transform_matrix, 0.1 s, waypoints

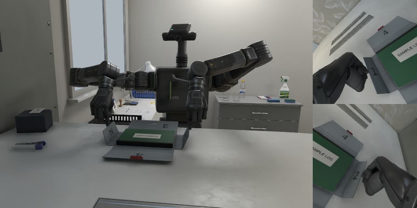R 421 -351 63, -4 3 -100, 98 -17 -4, 0, tips 21 44 80, 17 49 125, 6 43 74, -10 40 66, -22 38 60. L 477 -27 64, -4 -2 -100, -99 17 4, 0, tips 21 -44 80, 17 -48 125, 6 -43 74, -10 -40 67, -22 -38 60. Camera 1375 -188 346, -98 3 -21, 3 100 0
right matrix: 0.173 0.984 -0.035 0.421 0.985 -0.172 0.031 -0.351 0.025 -0.040 -0.999 0.063; gripper: 0.000; thumb: 0.021 0.044 0.080; index: 0.017 0.049 0.125; middle: 0.006 0.043 0.074; ring: -0.010 0.040 0.066; little: -0.022 0.038 0.060
left matrix: -0.164 -0.985 -0.043 0.477 -0.986 0.165 -0.017 -0.027 0.024 0.040 -0.999 0.064; gripper: 0.000; thumb: 0.021 -0.044 0.080; index: 0.017 -0.048 0.125; middle: 0.006 -0.043 0.074; ring: -0.010 -0.040 0.067; little: -0.022 -0.038 0.060

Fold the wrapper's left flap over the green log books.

right matrix: 0.170 0.985 -0.042 0.422 0.985 -0.168 0.036 -0.343 0.028 -0.048 -0.998 0.065; thumb: 0.022 0.044 0.081; index: 0.017 0.046 0.124; middle: 0.007 0.044 0.074; ring: -0.010 0.040 0.067; little: -0.022 0.039 0.061
left matrix: -0.170 -0.984 -0.049 0.474 -0.985 0.171 -0.020 -0.037 0.028 0.045 -0.999 0.065; index: 0.017 -0.051 0.126; middle: 0.006 -0.044 0.075; little: -0.023 -0.038 0.061
